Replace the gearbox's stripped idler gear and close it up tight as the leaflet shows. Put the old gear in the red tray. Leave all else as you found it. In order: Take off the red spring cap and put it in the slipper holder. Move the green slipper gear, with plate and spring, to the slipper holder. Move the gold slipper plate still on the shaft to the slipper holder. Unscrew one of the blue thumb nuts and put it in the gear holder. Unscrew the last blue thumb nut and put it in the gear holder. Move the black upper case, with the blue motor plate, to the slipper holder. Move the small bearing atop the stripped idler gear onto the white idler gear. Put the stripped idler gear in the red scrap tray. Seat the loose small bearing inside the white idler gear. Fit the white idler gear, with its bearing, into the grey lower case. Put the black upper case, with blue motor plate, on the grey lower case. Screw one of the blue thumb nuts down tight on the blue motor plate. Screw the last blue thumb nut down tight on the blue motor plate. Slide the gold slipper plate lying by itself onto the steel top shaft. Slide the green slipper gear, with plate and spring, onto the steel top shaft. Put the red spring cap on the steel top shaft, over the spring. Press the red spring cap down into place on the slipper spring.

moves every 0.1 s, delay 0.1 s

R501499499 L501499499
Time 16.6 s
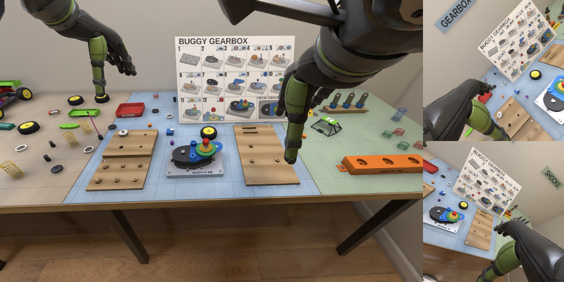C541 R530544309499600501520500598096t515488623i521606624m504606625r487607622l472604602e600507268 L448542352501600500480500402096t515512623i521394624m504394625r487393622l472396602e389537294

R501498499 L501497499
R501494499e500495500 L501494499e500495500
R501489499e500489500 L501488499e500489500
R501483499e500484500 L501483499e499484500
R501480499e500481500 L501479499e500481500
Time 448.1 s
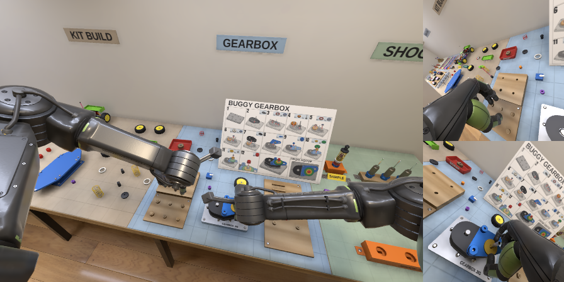C541 R523644332498600501520499598017t517523607i518568608m506544564r490543557l478541552e591574291 L473625339501600500559500419027t515474624i524432625m506432625r490460566l478461559e418545317

Rt499502499i500496499
Rt500501500i501499500l500500501
Rt500499500i501501500
Rt500496500i500504500
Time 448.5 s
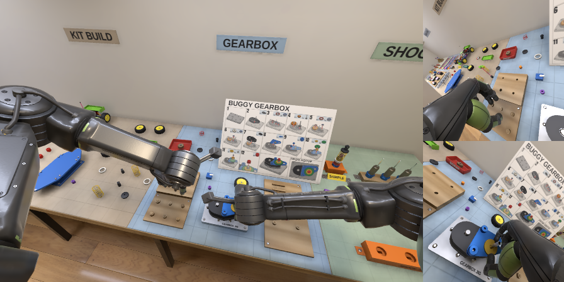C541 R523644332498600501520499598017t517523607i518568608m506544564r490543557l478541552e591574291 L473625339501600500559500419027t515474624i524432625m506432625r490460566l478461559e419545317

Rt499494500i499507500m500500501r500500501
Rt498493500i498510500m500499505r500498504l500499502
R500498498t499495500i499507500m500500506r500499504l501497503
Rm500500506r500498506l501498503
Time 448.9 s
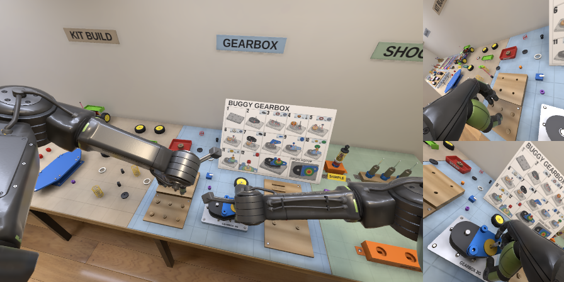C541 R523644332498600501520499598028t516516607i516577608m506543568r490541560l478540554e591574291 L473625339501600500559500419027t515474624i524432625m506432625r490460566l478461559e418545317

Rm500500505r500499505
Rr500499503l500500502
Rt500501500r500500502
Rm500500501l500500502
hold
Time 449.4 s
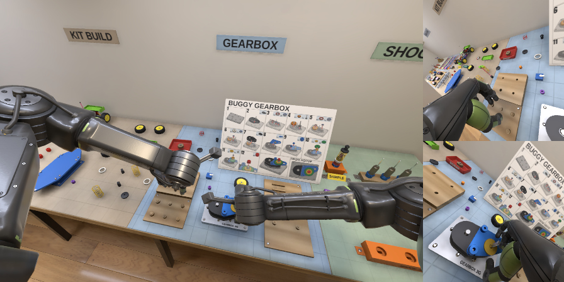C541 R523644332498600501520499598030t516515607i516578608m506543574r490540566l478539557e591574291 L473625339501600500559500419027t515474624i524432625m506432625r490460566l478461559e418545317

Rl501500502
hold
R500498499l500500501
R500493499
R500485499
R502476500
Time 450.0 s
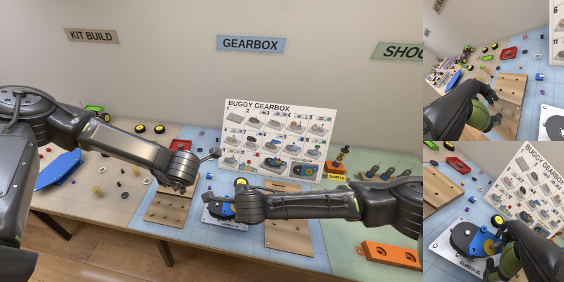C541 R523642332498600501520499598030t516516607i516578608m506543574r490540566l478539560e591573291 L473625339501600500559500419027t515474624i524432625m506432625r490460566l478461559e418545317

R504472500
R512476501
R522483503e518484492
R535489506499500499500
